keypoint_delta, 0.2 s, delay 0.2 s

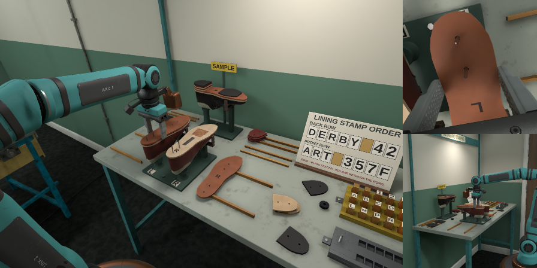R -206 452 767, 1 100 1, -81 0 58, 66. Camera 611, -4 52 85, 100 7 0

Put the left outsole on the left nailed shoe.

R500513500489500507508500493
